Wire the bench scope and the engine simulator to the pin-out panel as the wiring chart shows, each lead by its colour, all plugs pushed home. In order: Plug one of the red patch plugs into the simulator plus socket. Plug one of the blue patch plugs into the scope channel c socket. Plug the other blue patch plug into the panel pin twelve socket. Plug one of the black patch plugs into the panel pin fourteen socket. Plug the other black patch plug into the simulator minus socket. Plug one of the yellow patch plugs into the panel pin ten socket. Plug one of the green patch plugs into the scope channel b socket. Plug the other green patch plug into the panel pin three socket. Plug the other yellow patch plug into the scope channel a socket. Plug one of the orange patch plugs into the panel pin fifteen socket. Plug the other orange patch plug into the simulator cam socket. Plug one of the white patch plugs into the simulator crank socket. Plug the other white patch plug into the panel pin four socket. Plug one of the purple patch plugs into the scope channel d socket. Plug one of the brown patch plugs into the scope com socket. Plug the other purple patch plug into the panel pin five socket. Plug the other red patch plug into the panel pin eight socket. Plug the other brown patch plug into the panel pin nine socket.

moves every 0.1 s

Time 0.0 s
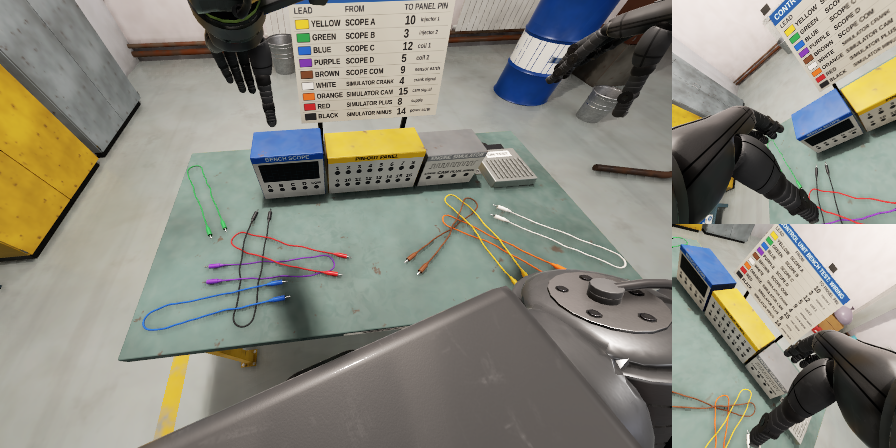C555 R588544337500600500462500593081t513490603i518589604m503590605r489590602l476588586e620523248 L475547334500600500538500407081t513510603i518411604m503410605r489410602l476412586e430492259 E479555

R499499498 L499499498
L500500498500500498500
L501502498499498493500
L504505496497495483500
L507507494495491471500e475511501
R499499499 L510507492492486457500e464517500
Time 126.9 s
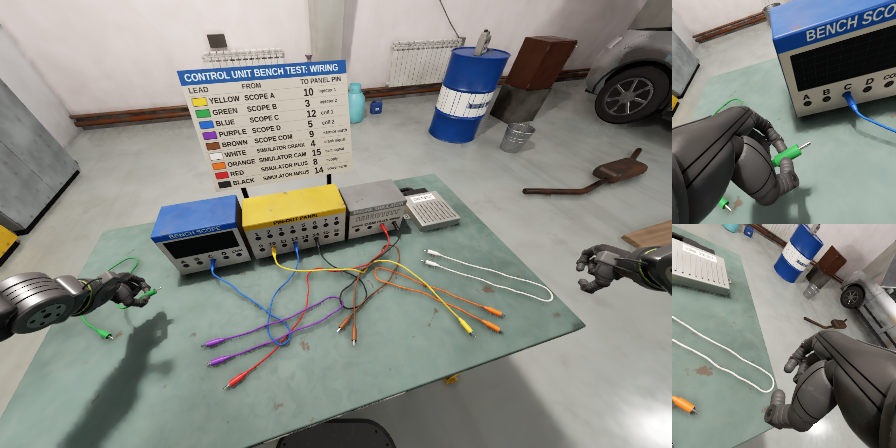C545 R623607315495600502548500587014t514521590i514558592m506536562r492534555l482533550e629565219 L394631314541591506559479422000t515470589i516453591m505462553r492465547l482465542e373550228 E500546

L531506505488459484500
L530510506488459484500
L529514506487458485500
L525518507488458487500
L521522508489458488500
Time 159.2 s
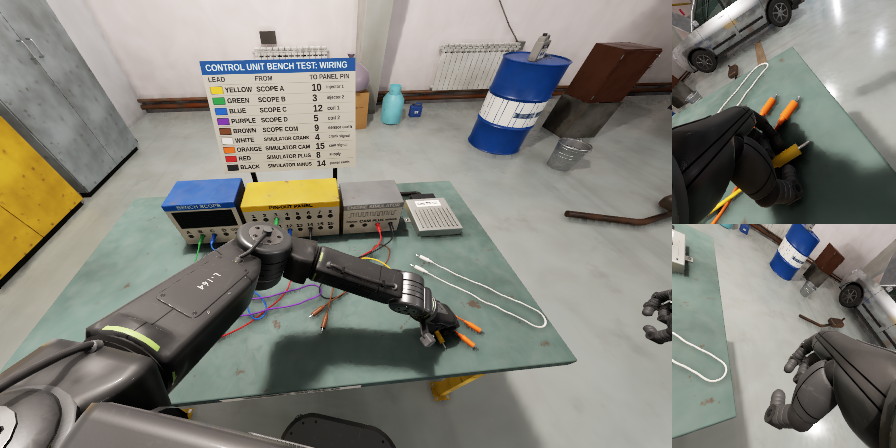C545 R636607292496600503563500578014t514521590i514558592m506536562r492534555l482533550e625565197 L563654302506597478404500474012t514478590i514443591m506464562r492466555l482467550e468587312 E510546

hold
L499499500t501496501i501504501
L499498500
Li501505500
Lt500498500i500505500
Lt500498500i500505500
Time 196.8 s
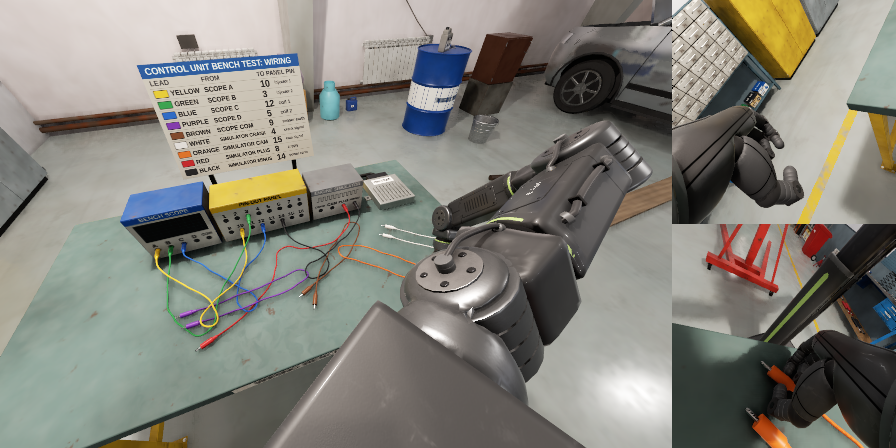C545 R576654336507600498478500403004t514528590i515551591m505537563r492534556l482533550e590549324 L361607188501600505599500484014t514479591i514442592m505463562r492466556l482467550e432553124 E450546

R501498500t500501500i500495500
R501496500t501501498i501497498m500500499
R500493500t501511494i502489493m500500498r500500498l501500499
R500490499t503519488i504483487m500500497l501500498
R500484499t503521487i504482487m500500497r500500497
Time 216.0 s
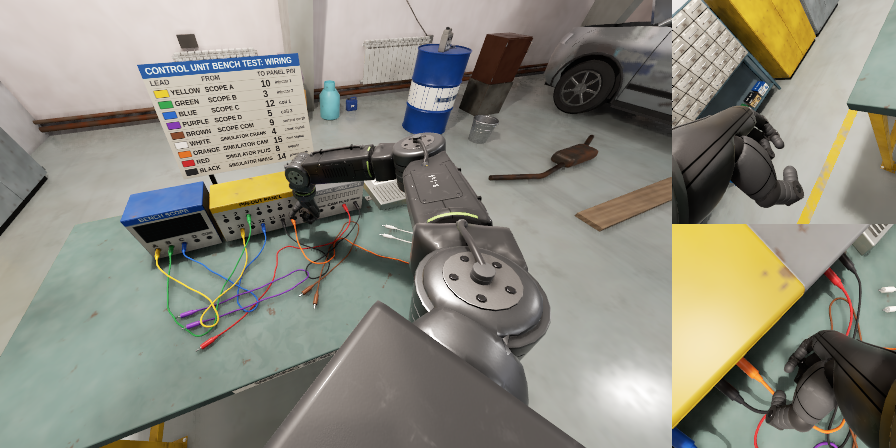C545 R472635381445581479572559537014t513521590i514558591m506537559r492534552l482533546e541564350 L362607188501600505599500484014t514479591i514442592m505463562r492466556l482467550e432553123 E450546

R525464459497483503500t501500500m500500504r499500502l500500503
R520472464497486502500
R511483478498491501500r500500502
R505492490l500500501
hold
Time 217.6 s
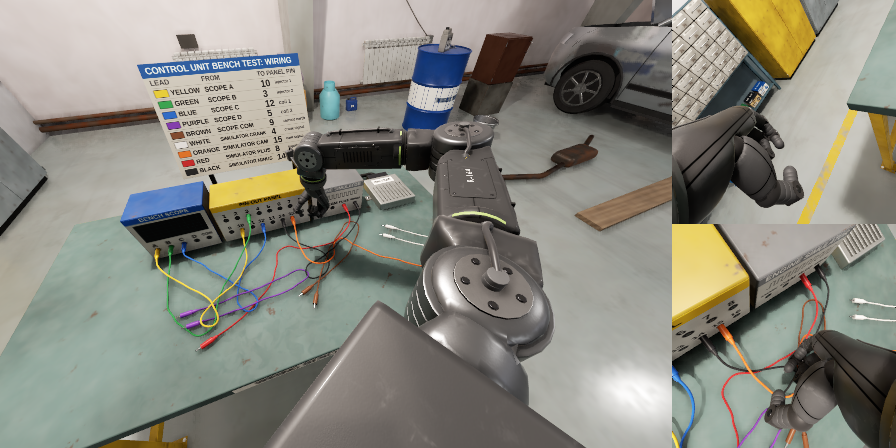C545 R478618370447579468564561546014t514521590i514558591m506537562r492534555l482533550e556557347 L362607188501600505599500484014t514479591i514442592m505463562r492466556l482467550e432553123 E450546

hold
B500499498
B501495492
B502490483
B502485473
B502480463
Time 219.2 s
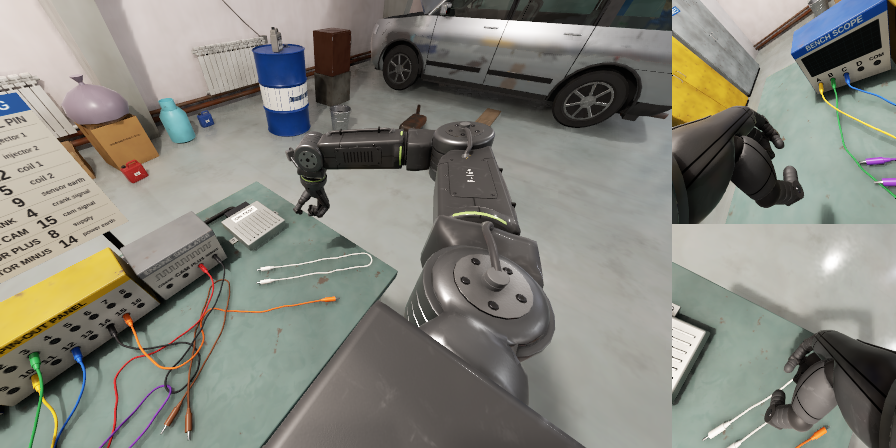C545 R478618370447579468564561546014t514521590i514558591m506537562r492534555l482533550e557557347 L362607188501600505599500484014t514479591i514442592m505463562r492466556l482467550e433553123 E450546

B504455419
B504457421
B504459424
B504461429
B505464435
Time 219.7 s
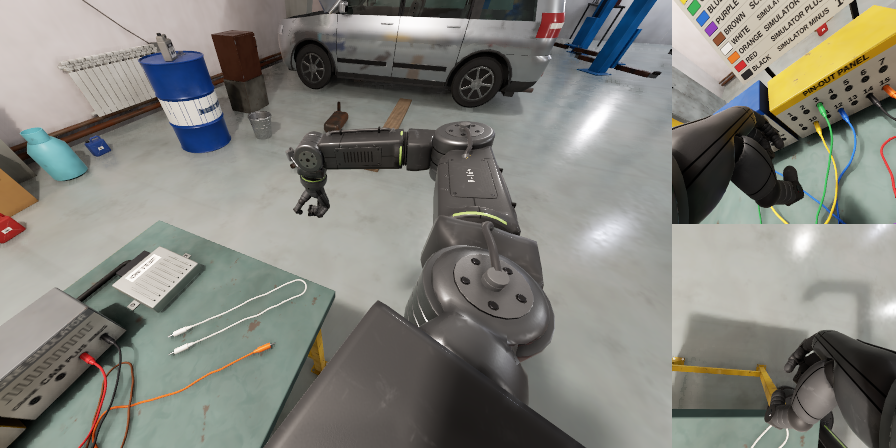C546 R478618370447579468564561546014t514521590i514558591m506537562r492534555l482533550e557557347 L362607188501600505599500484014t514479591i514442592m505463562r492466556l482467550e432553123 E450546

B504468441
B503472448
B503476456
B503481465
B502486474
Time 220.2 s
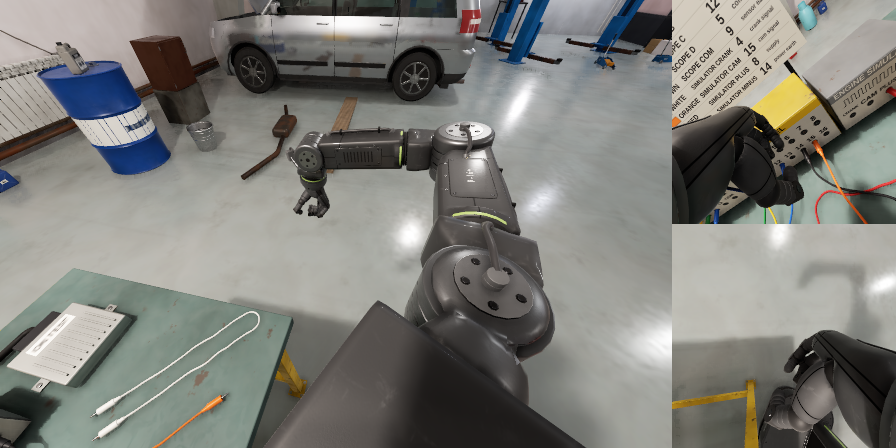C546 R478618370447579468564562546014t514521590i514558591m506537562r492534555l482533550e556557346 L362607188501600505599500484014t514479591i514442592m505463562r492466556l482467550e432553123 E450546

B501491483
hold
hold
hold
hold
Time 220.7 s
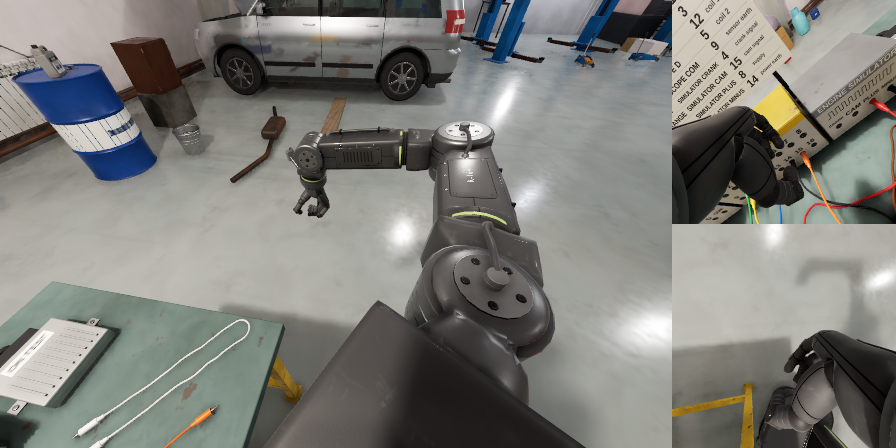C545 R478618370447579468564561546014t514521590i514558591m506537562r492534555l482533550e556557347 L362607188501600505599500484014t514479591i514442592m505463562r492466556l482467550e432553123 E450546

hold
hold
E505500
E522499
E549498
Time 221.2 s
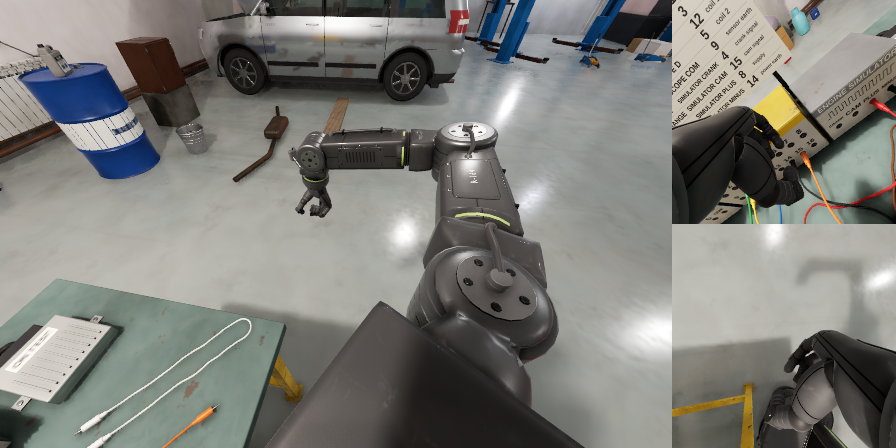C545 R481618370446579470565561545014t514521590i514558591m506537562r492534555l482533550e559557346 L361607191501600505598500482014t514479591i514442592m505463562r492466556l482467550e430553125 E451546

E582496
E612495
E636494
E652493
E660492
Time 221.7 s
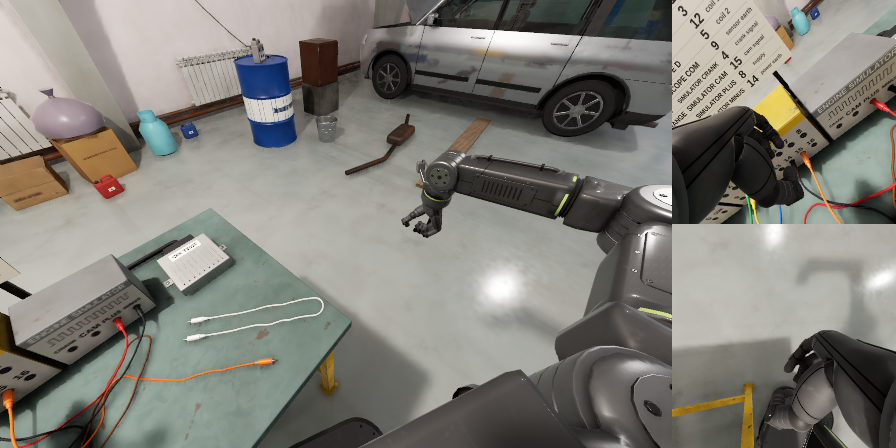C544 R562619359439579504579561501014t514521590i514558591m506537562r492534555l482533550e613558295 L362607275504600504572500431014t514479591i514442592m505463562r492466556l482467550e384554182 E485544

E658492
E647493
E627494
E599496
E566497
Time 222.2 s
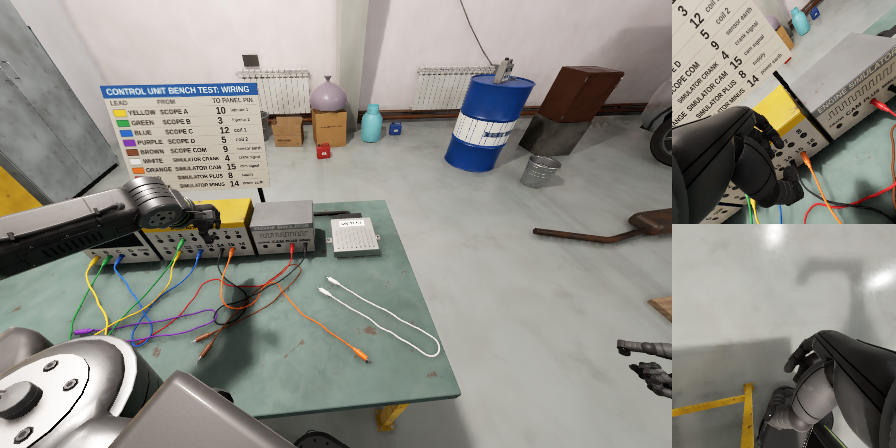C542 R634620283458579545558561447014t514521590i514558591m506537562r492534555l482533550e628558201 L431608359505600500505500400014t514479591i514442592m505463562r492466556l482467550e383555276 E528542

hold
hold
hold
hold
hold
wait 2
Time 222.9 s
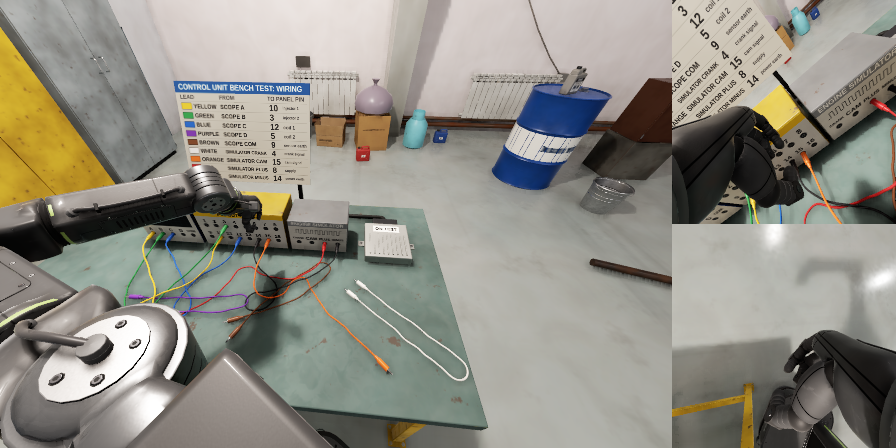C542 R639620266464579550552561440014t514521590i514558591m506537562r492534555l482533550e623558186 L448608366505600500493500400014t514479591i514442592m505463562r492466556l482467550e390555290 E535542

R500493492501491495500 L512502491498503502500t500499500
R502487484501481488500 L526505483495507504500
R504483473501471481500 L543511472493511506500
R506483466501466476500 L553515466493513507500
R507484461499464473500 L559519462494514507500
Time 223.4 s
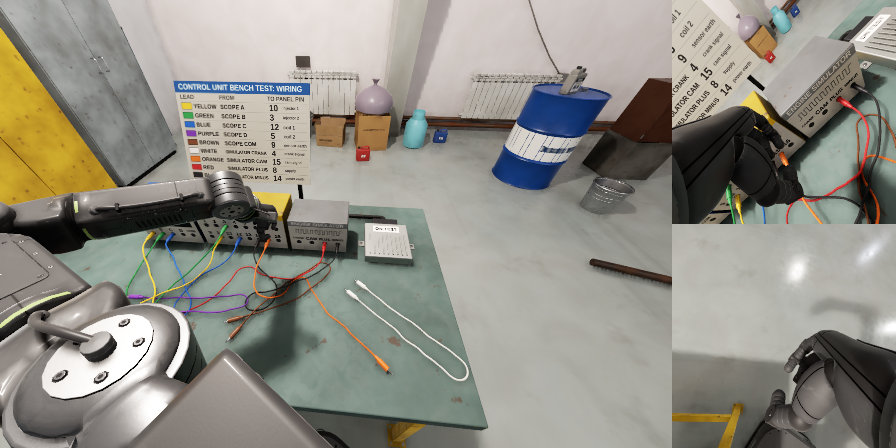C542 R641615258467585540578549461014t514521590i514558591m506537562r492534555l482533550e620558176 L460612358499600493482492402014t514478591i514442592m505463562r492466556l482467550e393555298 E535542

R508485459496465472500 L560520461494514507500
R509487459493465473500 L560522461496514506500
R509489459490465475500 L559522461497515505500
R509491459489464478500 L559523461499515503500
R509492459488464481500e468502463 L558523460500515501500e549520541
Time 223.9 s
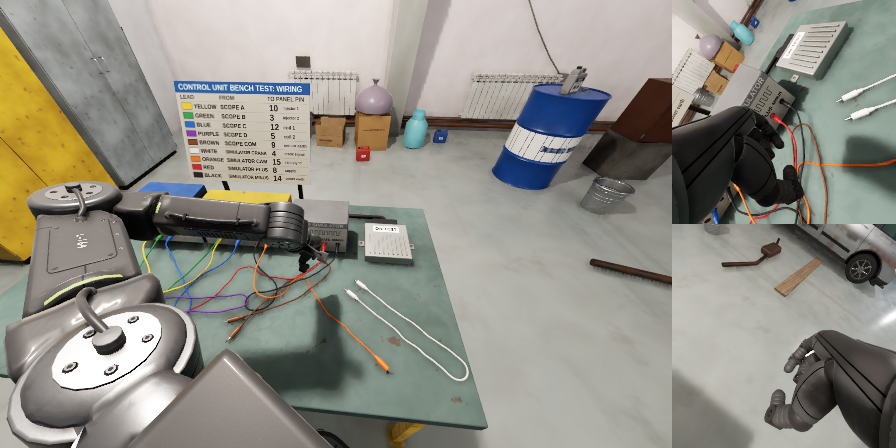C542 R646610240488598518599511509014t514521590i514558591m506537562r492534555l482533550e609558156 L487622342487598489462484409014t514478591i514442592m505463562r492466556l482467550e409562319 E535542

R509494464490468486500 L557524460501514498500e552521536
R507495471493473491500 L556525461501514496500e553521531
R504497483496483496500 L556526461501514493500
L555528461501514491500
R500499498 L554530462501514489500
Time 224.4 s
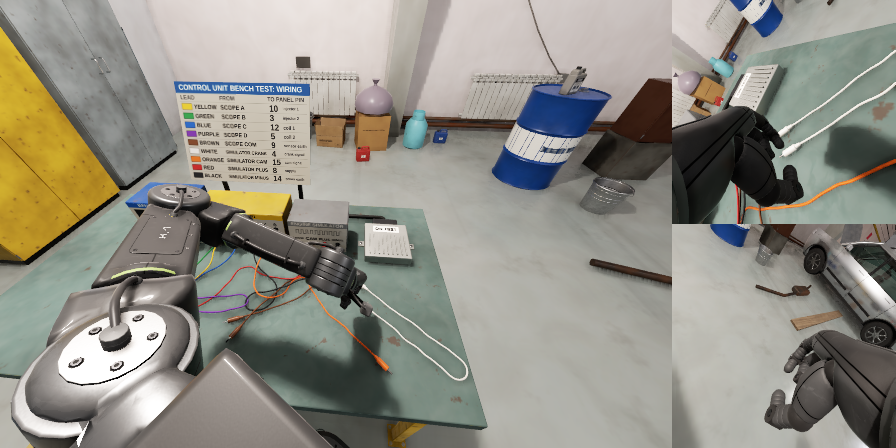C541 R649608229498600505590500543014t514521590i514558591m506537562r492534555l482533550e599558146 L513633325491599493442489419013t514478591i514442592m505463562r492466556l482467550e432573333 E535542

L551531463501514489500e546534505
L541531469501513489500e534528501
L529527476501510490500
L515518487500507493500
hold
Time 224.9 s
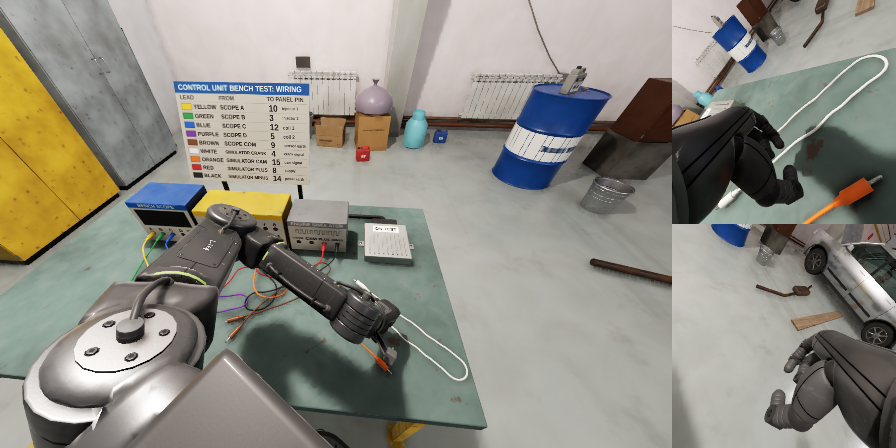C541 R649608228497600505590500543014t514521590i514558591m506537562r492534555l482533550e599558146 L531646312504600495428499430013t514478591i514442592m505463562r492466556l482467550e446585334 E535542

L500502500
hold
hold
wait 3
L498500501
hold
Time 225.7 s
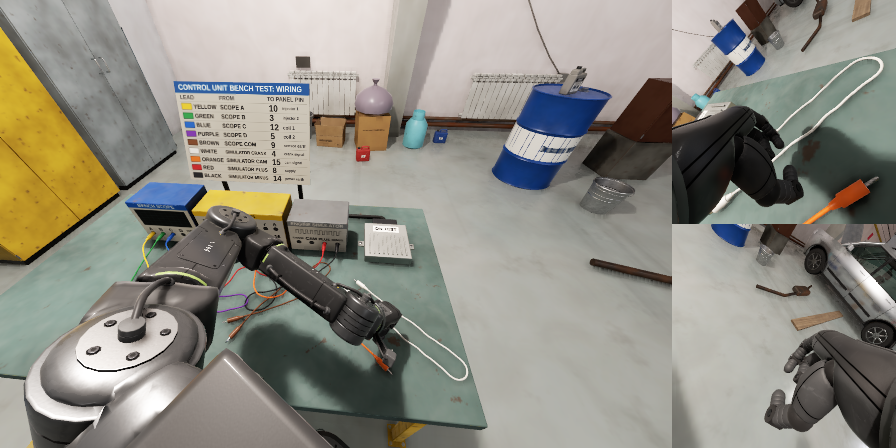C541 R649608228497600505590500543014t514521590i514558591m506537562r492534555l482533550e599558146 L531646313505600495427500431013t514478591i514442592m505463562r492466556l482467550e446585334 E535542

hold
hold
L496501487
L492504475500501500500
L491507469
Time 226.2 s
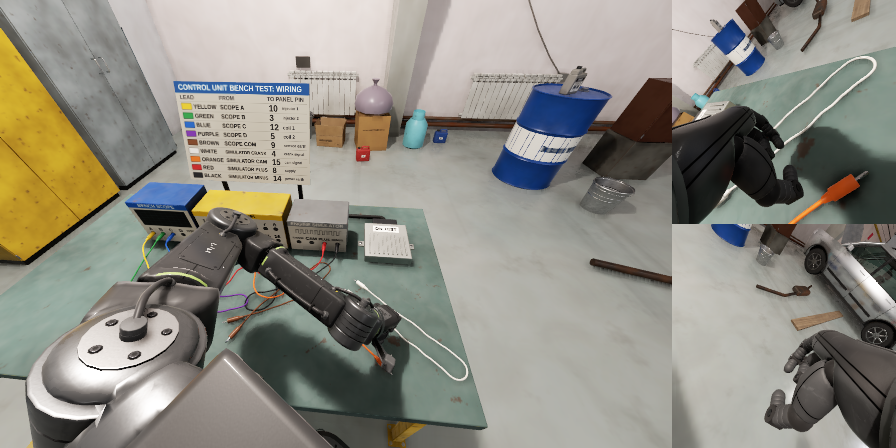C541 R649608228497600505590500543014t514521590i514558591m506537562r492534555l482533550e599558146 L530647309505600495427500431013t514478591i514442592m505463562r492466556l482467550e446587333 E535542

L492508472
L493510476500501500500
L493512480
L495514487
L497514494e503506497
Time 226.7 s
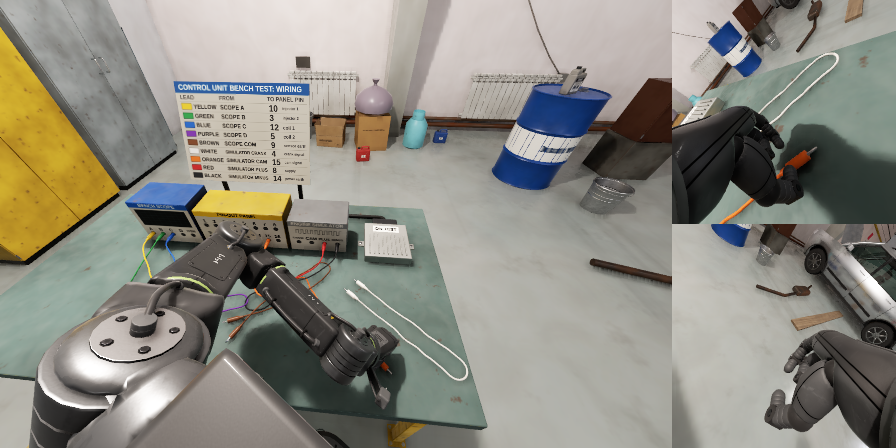C541 R649608228497600505590500543014t514521590i514558591m506537562r492534555l482533550e599558146 L528652299505600495426500432013t514478591i514442592m505463562r492466556l482467550e448593330 E535542

L498513498
L498511500
L499507500
hold
hold
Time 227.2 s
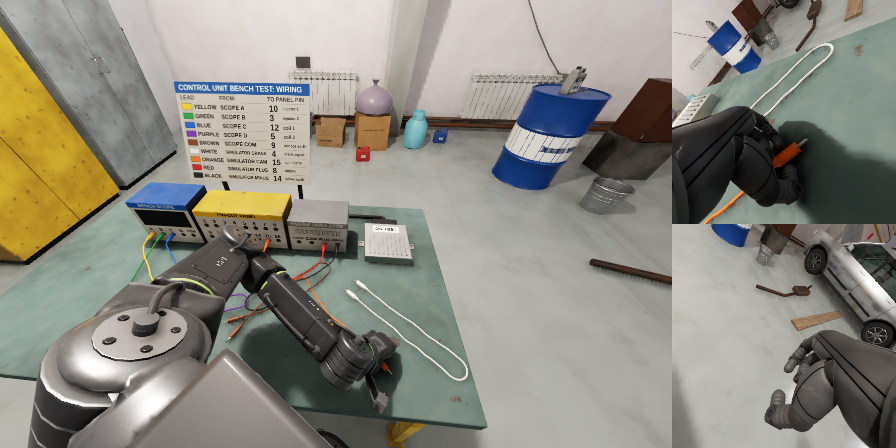C541 R649608228497600505590500543014t514521590i514558591m506537562r492534555l482533550e599558146 L527656299505600495426500432013t514478591i514442591m505463562r492466556l482467550e448595330 E535542

L499499499t500498500i500503500
L499498500t500496500i500505500
hold
L499498500i501505500
Lt501498500i501505500
Lt500498500i500505500
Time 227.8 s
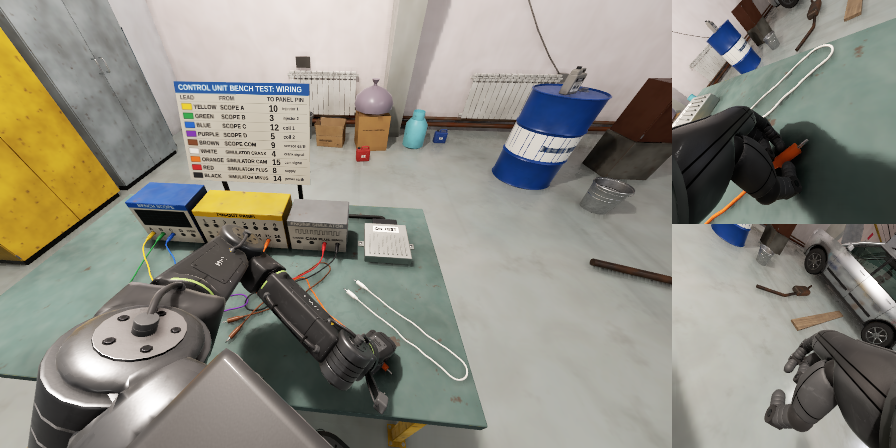C541 R649608228497600505590500543014t514521590i514558591m506537562r492534555l482533550e599558146 L527655299505600495426500432006t514474591i515449592m505463562r492466556l482467550e448594330 E535542

Lt500498500i500505500
Lt500498500i500505500
L499498500t501498498i501504498
L499497500t502489493i503511492m500500498r500500498l500500499
L499494500t502481488i504518486m500500497l501500498
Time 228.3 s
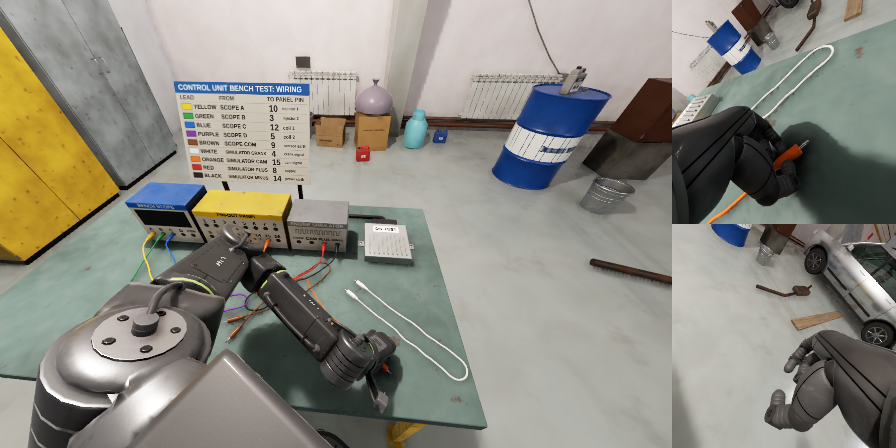C541 R649608228497600505590500543014t514521590i514558591m506537562r492534555l482533550e599558146 L527655299505600495426500432002t515472590i515453591m505463562r492466555l482467549e448594330 E535542

L499490500t503479487i505519485r500500497
L499483500t503478487i505520485m500500497l501500498
L498478501500499500500r500500498l500500498
L499476510499493501500m500500497r500500498e509478512
L498476522497484503500i505521484r500500498l500500498e523453523
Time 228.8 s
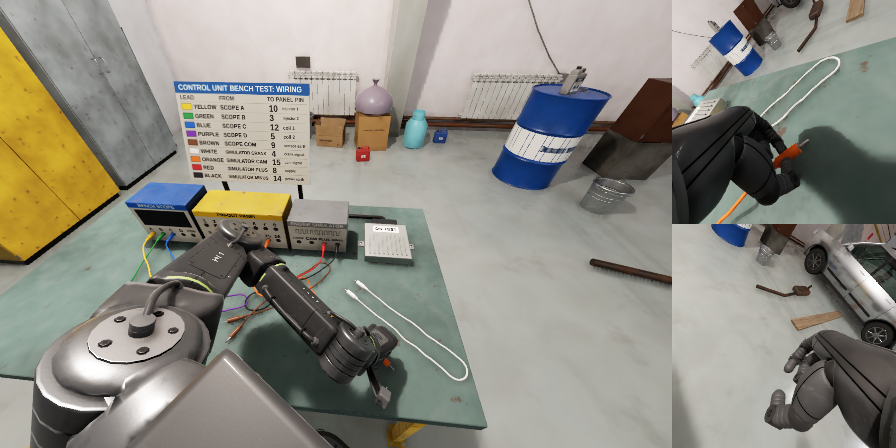C541 R649608228497600505590500543014t514521590i514558591m506537562r492534555l482533550e599558146 L527648300505600495428500431000t515471590i515453591m505463557r492466552l482467546e449591332 E535542

L494475538494472505500e528429528
L487474550492461506500m500500498r500500498l500499498e521423522
L480475556490455506500e504430513
L474477557489453505500e492438506
L469480557488453503500t502479486m500499498r500499498l500499499e478452499
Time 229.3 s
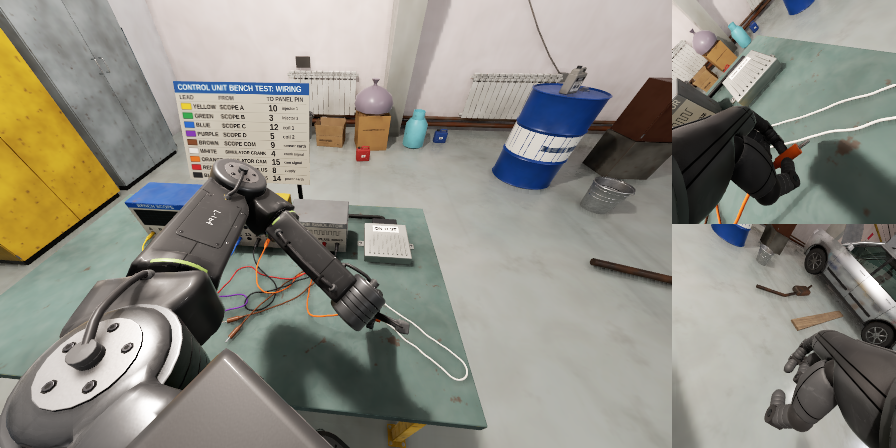C541 R649608228497600505590500543014t514521590i514558591m506537562r492534555l482533550e599558146 L521637319504599484475485404000t515471590i516453592m505463554r492467549l482466544e453561340 E535542

L466484556488453502500e467469496
L463489555487453500500e461488492
L460492553488453498500e459495490
L456496551488453496500
L454499549490453494500
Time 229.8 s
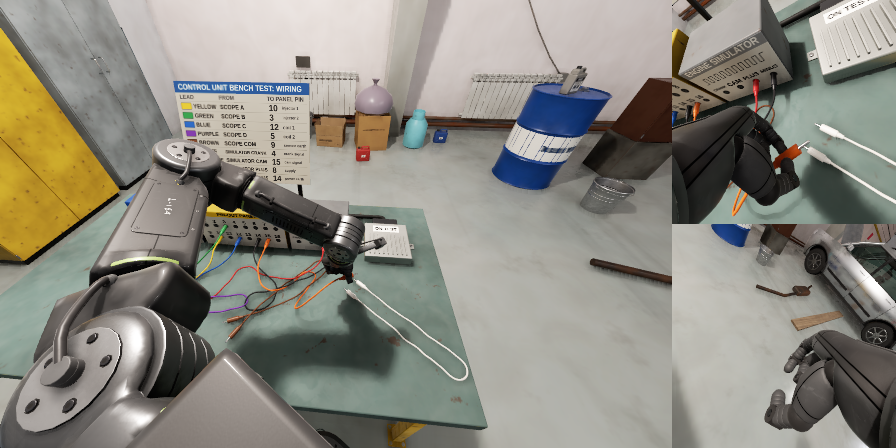C541 R649608228497600505590500543014t514521590i514558591m506537562r492534555l482533550e599558146 L506632343522594473543466416000t515471590i516453592m505462553r492466548l482465543e436554336 E535542

L452504546491453493500i505521483r500499499
L450509542492453492500
L450519533493454490500
L451527522495455490500
L462531506497460491500
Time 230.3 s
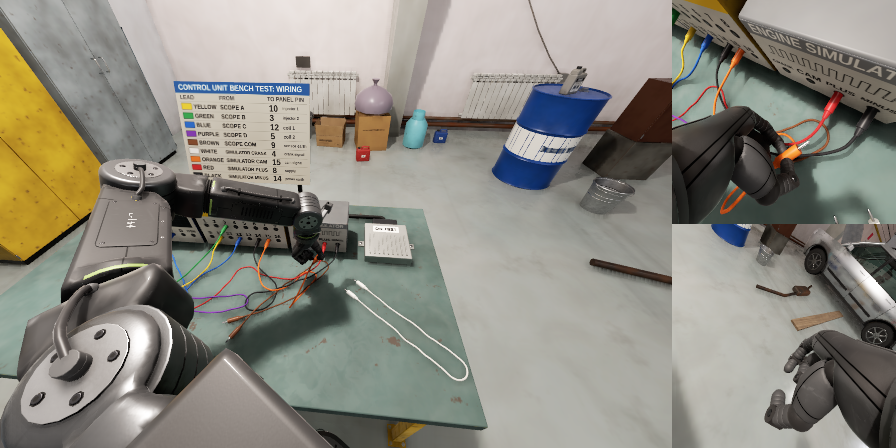C542 R649608228497600505590500543014t514521590i514558591m506537562r492534555l482533550e599558146 L485638360550586487580449469000t515471590i516453592m505462553r492465547l482465543e420559328 E535542

L475528495499468492500
L489520496500480495500
L496510503
L500503506
L500500504
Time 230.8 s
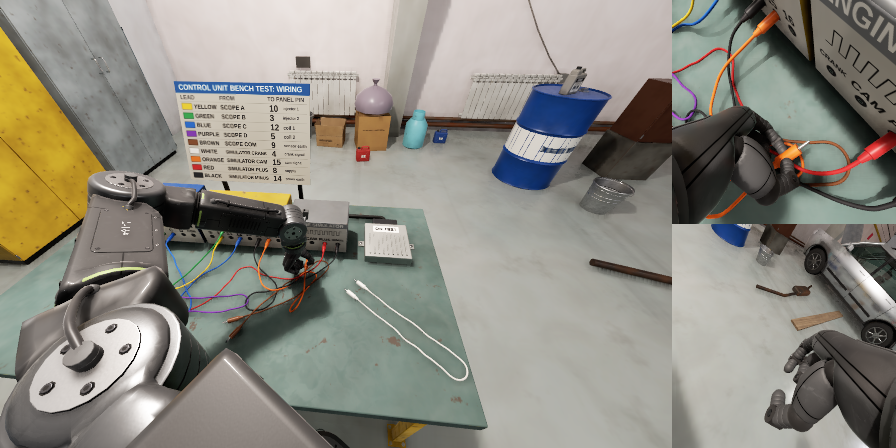C541 R649608228497600505590500543014t514521590i514558591m506537562r492534555l482533550e599558146 L479646362558582503582443494000t515471590i516453592m505462553r492465547l482465543e417561326 E535542

hold
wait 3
L500500499
hold
L500500498
hold
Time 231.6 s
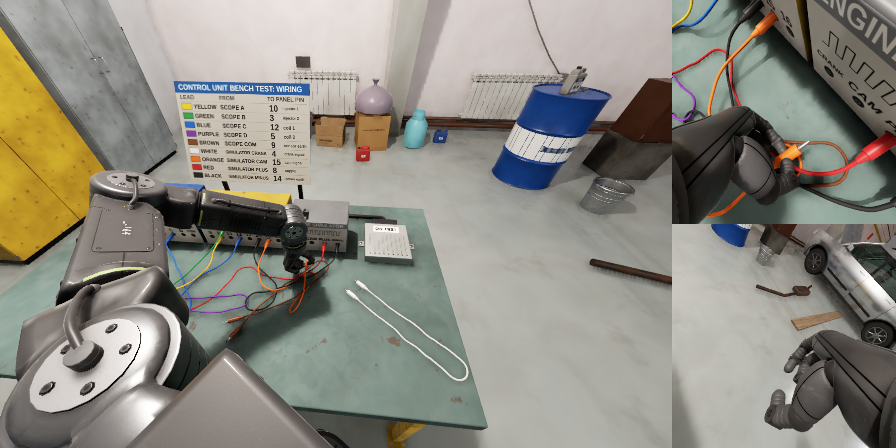C541 R649608228497600505590500543014t514521590i514558591m506537562r492534555l482533550e599558146 L480646362558582503582443494000t515471590i516453592m505462553r492465547l482465543e417561326 E535542

hold
hold
L500500508501499500500
L500500517502497500500
L501501525503496500500
L501501527504496500500
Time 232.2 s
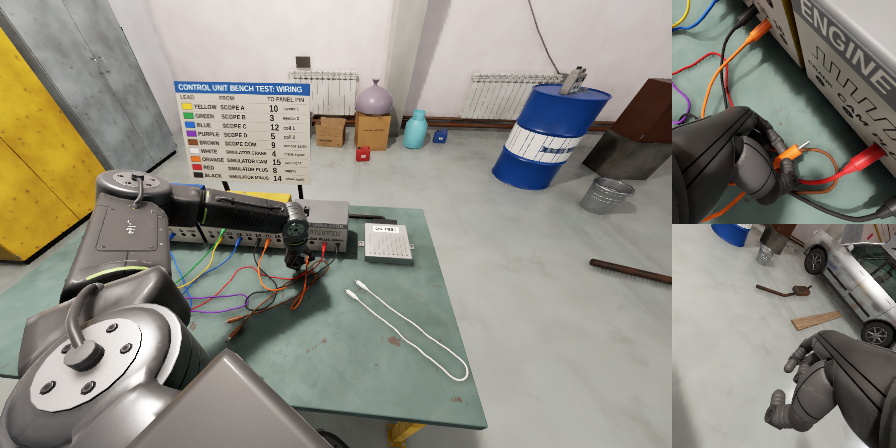C541 R649608228497600505590500543014t514521590i514558591m506537562r492534555l482533550e599558146 L480647367557582506582443495000t515471590i516453592m505462553r492465547l482465543e419562327 E535542

L501501525
L501500521
L501500516501499499500
L501499512
L500499508
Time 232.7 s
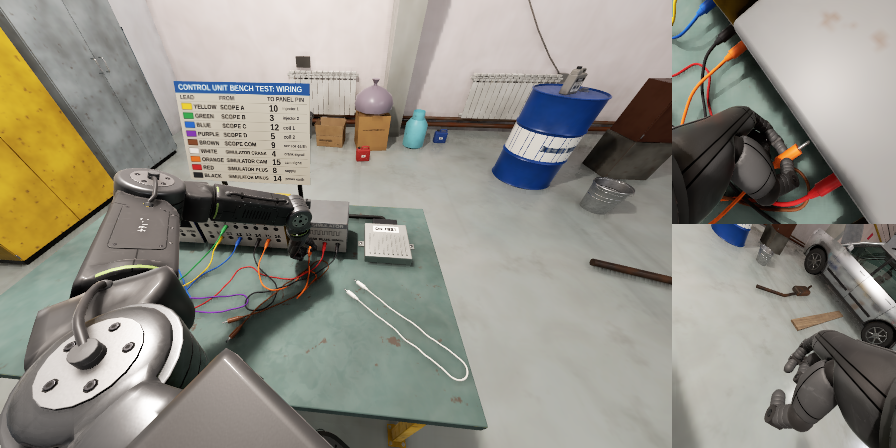C542 R649608228497600505590500543014t514521590i514558591m506537562r492534555l482533550e599558146 L481647376558581509582442496000t515471590i516453592m505462553r492465547l482465543e423562330 E535542

L500499506
L500499506e505497503
L500499506
L501499506
L501499506t504480487i505521482r499499500
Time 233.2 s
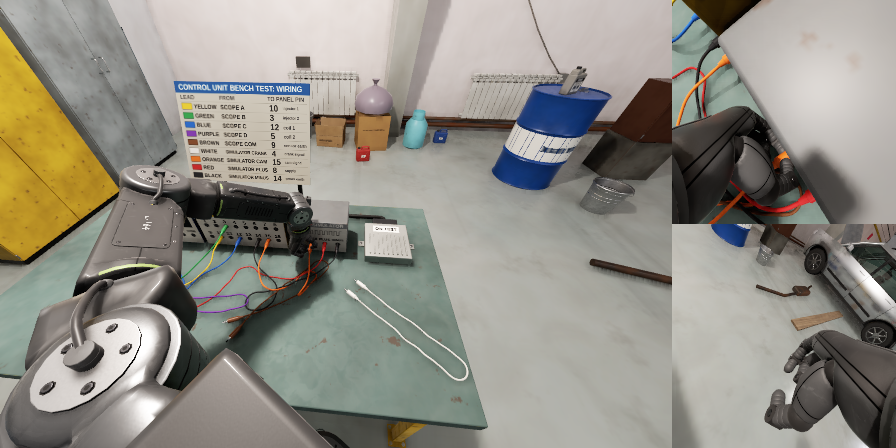C541 R649608228497600505590500543014t514521590i514558591m506537562r492534555l482533550e599558146 L481647379558581509582442496000t514470590i515453592m505462553r492465547l482465543e425562331 E535542

L501499506
hold
L500499502501500500500
hold
hold
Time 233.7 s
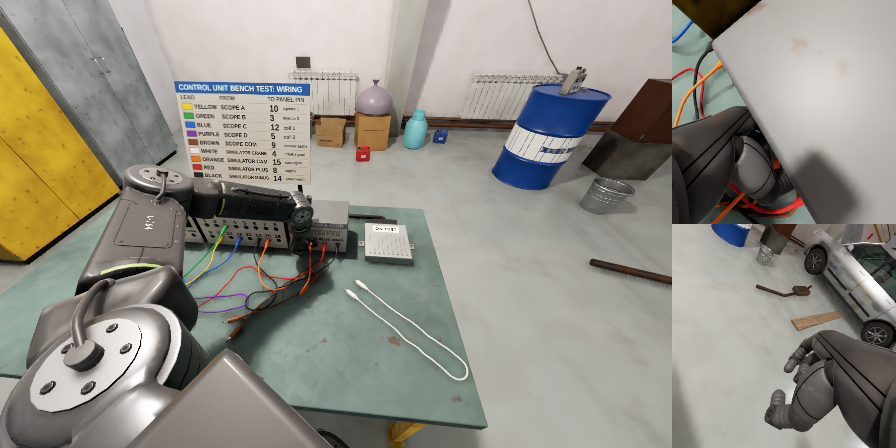C541 R649608228497600505590500543014t514521590i514558591m506537562r492534555l482533550e599558147 L481647380558581510582443496000t514470590i516453592m505462553r491464547l482465543e425562331 E535542

L501499503
L501499505
L502499506
L502499506
L502499507
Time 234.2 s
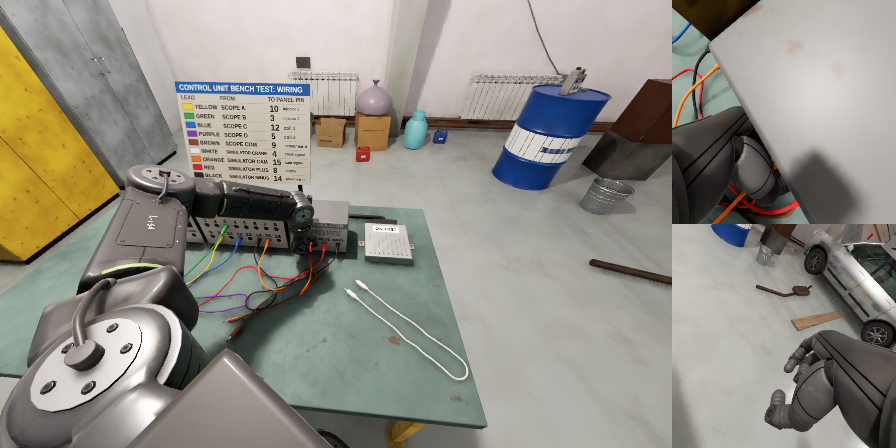C541 R649608229498600505590500543014t514521590i514558591m506537562r492534555l482533550e600558147 L481647381557581510582443496000t514470590i515453592m505462553r491464547l482465543e426562332 E535542

L503499507
L503498507
L502498506
L501498506
hold
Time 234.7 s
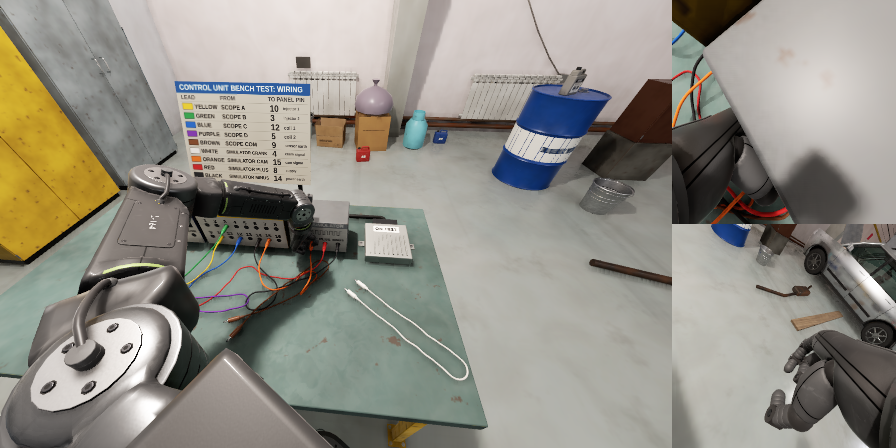C541 R649608229498600505590500543014t514521590i514558591m506537562r492534555l482533550e600558147 L481647382557581510582443496000t513470590i515453592m505462553r491464547l482465543e427562332 E535542

L502499506
hold
hold
Lt505480486i505521483
hold
hold
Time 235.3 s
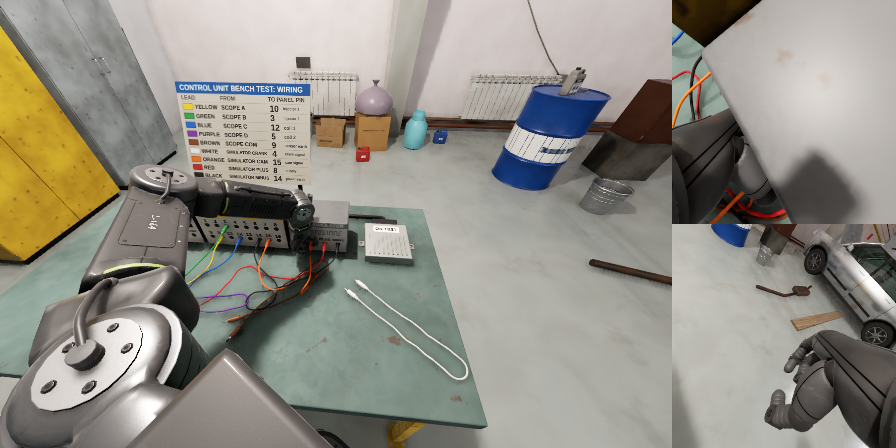C541 R649608229498600505590500543014t514521590i514558591m506537562r492534555l482533550e600558147 L481647382557581510582443496000t512470589i515453592m505462553r491464547l482465543e427562333 E535542

L501499502t503489494i503512493
L499499499t501500500i500501500
L499499498t500501500i500499500
L499499498t500502500
L497495497t500502500i500499499
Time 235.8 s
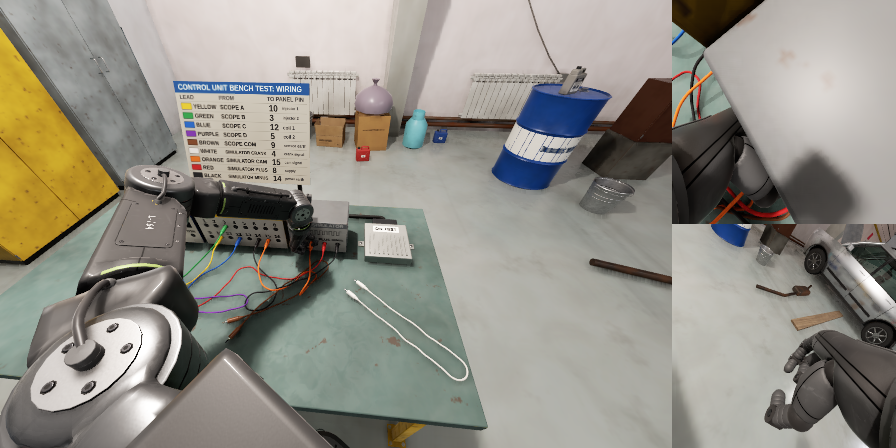C542 R649608228497600505590500543014t514521590i514558591m506537562r492534555l482533550e599558146 L481647381558581510582443496004t512472590i515450592m505462553r491464547l482465543e426562331 E535542

L493489494499501500500t500503500i500498499
L488481486499506500500t500508500i499491499m500501503r500502502l500500501
L485474476497511499500t501506501m500500505r501503503l501502503
L484467462496517498500i499494500m500500505r500501505l501502504
L485462451495520497500i500499500m500500505r500500504l500501502
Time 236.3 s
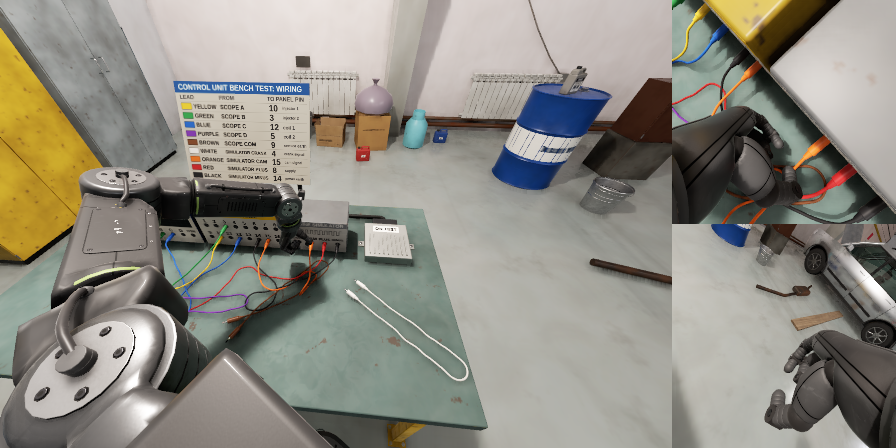C542 R649608228497600505590500543014t514521590i514558591m506537562r492534555l482533550e599558146 L476636371559581499580441486014t513479590i514442592m505463558r492466551l482467547e416560325 E535542

L488465451496520497500t501500500m500501504r500500503l500500501
L491472459496517498500m500501504l500500501
L495484475r500500502
L498493488l500500501
L500498496499502500500r500500502l500500501
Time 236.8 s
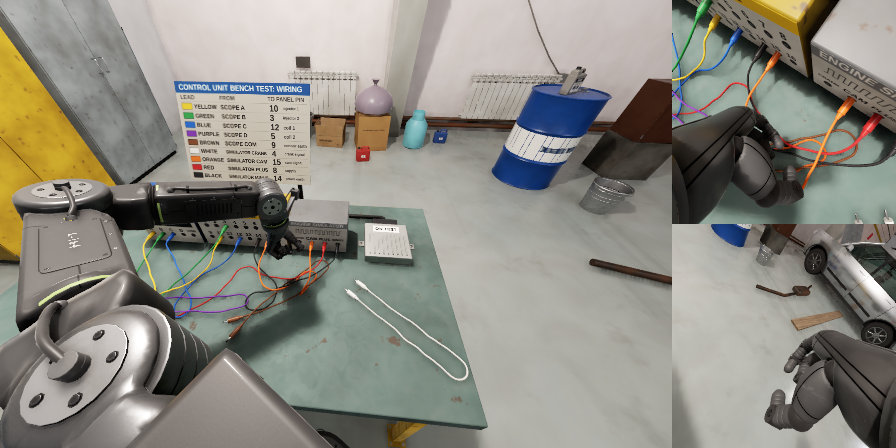C541 R649608228497600505590500543014t514521590i514558591m506537562r492534555l482533550e599558146 L473627358560579486575439474014t514479590i514442592m505464562r492466554l482467548e405559316 E535542

L500499499499501500500l500500501
Ll501500501
Ll501500501
L499498498501500498500
L496492494506500492500l500500501
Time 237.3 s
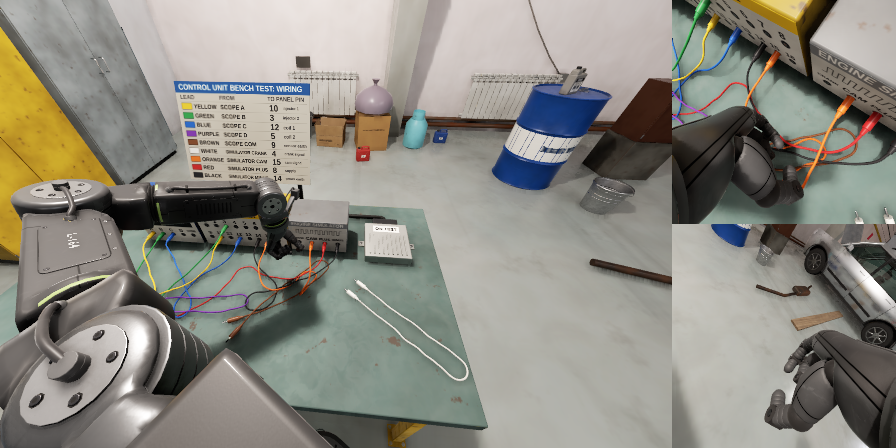C541 R649608228497600505590500543014t514521590i514558591m506537562r492534555l482533550e599558146 L473627357561578485574438473013t514479590i514442592m505464562r492466555l482467549e405559315 E535542

L491486488511500487500
L484482479509500489500
L479483471503500495500e475509460
L480487471495500505500e487504479
L485492477490500512500e497499497
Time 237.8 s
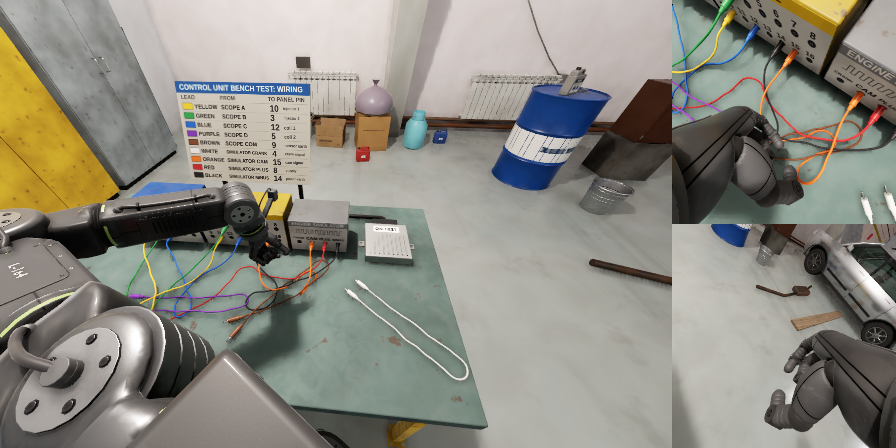C541 R649608228498600505590500543014t514521590i514558591m506537562r492534555l482533550e600558147 L467620348566575490569435470013t514479590i514442592m505464562r492466555l482467550e394561301 E535542

L491496486491500512500e503495507
L496498494494501507500
hold
L499500499
L499500499500500500500
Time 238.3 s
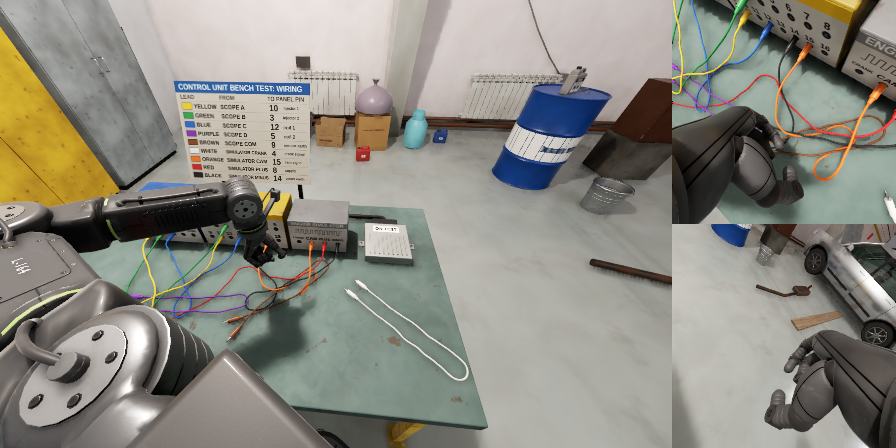C541 R649608228497600505590500543014t514521590i514558591m506537562r492534555l482533550e600558146 L465619345560579484574439474013t514479590i514442592m505464562r492466555l482467550e395560302 E535542

hold
B509498500
B523495500
B535492500
B538490500
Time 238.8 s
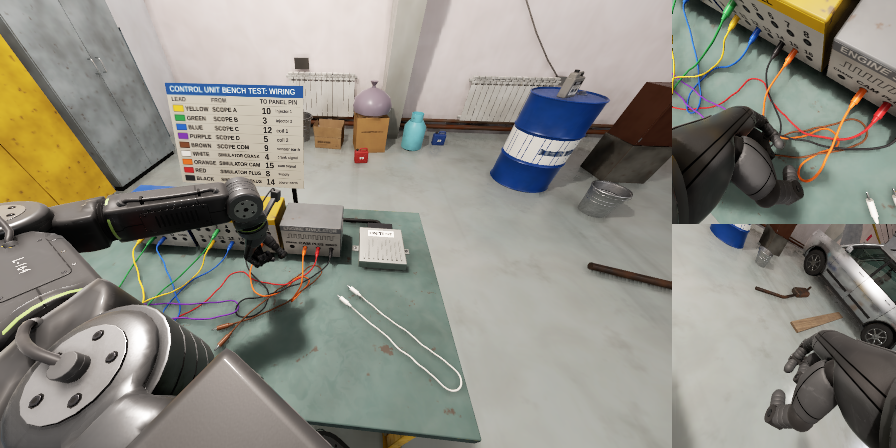C541 R650608229498600505590500543014t514521590i514558591m506537562r492534555l482533550e599558146 L465620346560579485574438474013t514479590i514442592m505464562r492466555l482467550e395560302 E535542

B534491500
B521495500
hold
hold
hold
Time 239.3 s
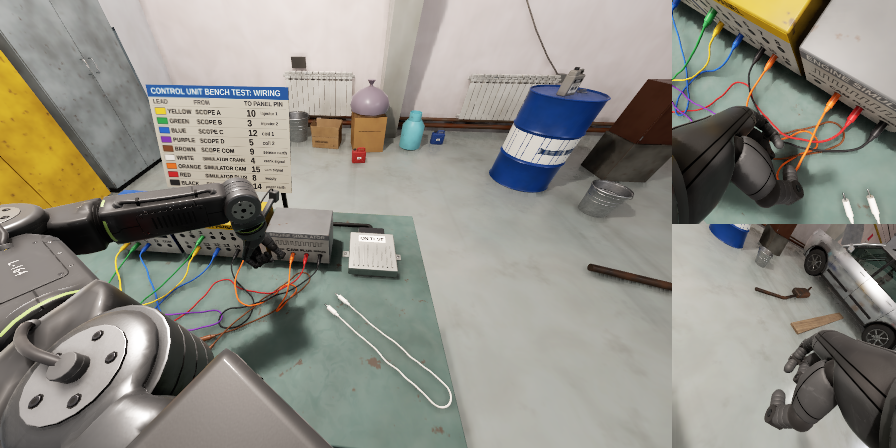C541 R649608228498600505590500543014t514521590i514558591m506537562r492534555l482533550e599558146 L464619345560579485574438473013t514479590i514442592m505464562r492466555l482467550e395560302 E535542

hold
hold
hold
hold
hold
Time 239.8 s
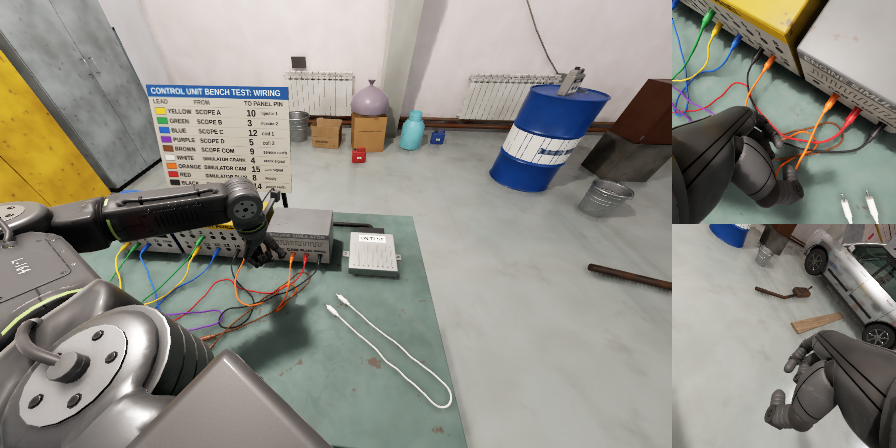C541 R649608228497600505590500543014t514521590i514558591m506537562r492534555l482533550e599558146 L465620345560579485574439474013t514479590i514442592m505464562r492466555l482467550e395560302 E535542

L501499497502511500500t500499500i500501500
L506500496504524500500t500499500
L510501494506536501500t500500501
L512502491508543501500t500501500
L513503490509546501500
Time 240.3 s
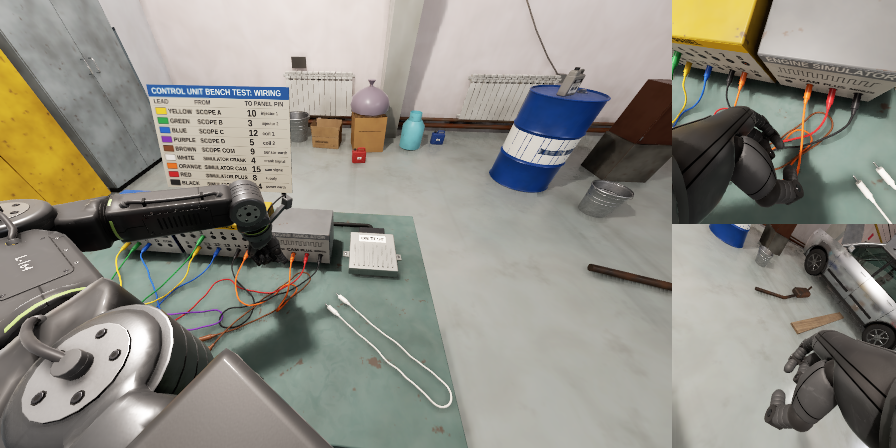C541 R649608228497600505590500543014t514521590i514558591m506537562r492534555l482533550e599558146 L468620342547581467555443439013t514479591i514443592m505464562r492466555l482467550e396559303 E535542

L513504488510547500500
L513504489512547500500
L513505488513547500500
L513505488513546499500
L514505487513546499500t500499500
